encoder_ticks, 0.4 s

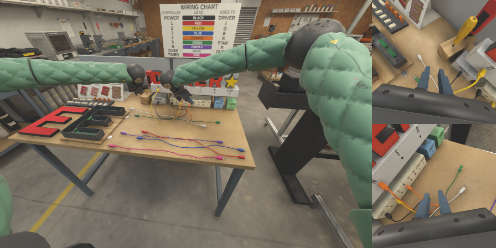R joints 111 7 -114 91 -101 94 -51, 828 87 1002, 44 -47 -77, -74 -68 -1, 21. L joints 114 57 -117 107 -121 77 -90, 860 430 1020, 53 37 -76, 58 -82 0, 21. Torso joints 601. Base. Head 8 38. Camera 149 18 1371, 77 11 -63, 14 -99 0
3310,2125,755,3089,895,3112,1469,21,3343,2698,722,3268,671,2925,1023,21,601,0,0,2048,2140,2481

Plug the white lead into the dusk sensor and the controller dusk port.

3306,2124,731,3063,1026,3210,1683,21,3316,2675,712,3200,678,3010,1159,21,600,0,0,2048,2140,2481
